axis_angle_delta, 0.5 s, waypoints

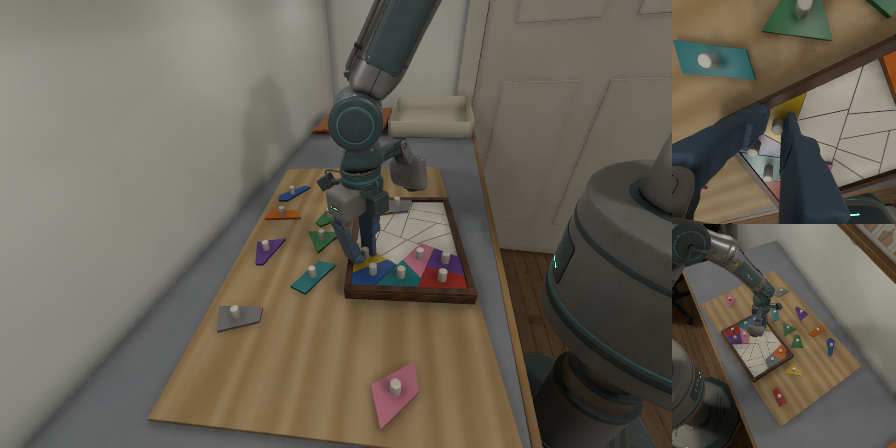R 463 238 45, -2 -3 -100, -23 -97 3, 19. Base. Camera 222 606 428, 52 -62 -59, -80 -59 -8

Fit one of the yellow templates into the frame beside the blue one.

position: 0.3 0.6 2.8; rotation: 0.51 -0.81 -0.30 0.1
base: 0.1 0.0 0.0
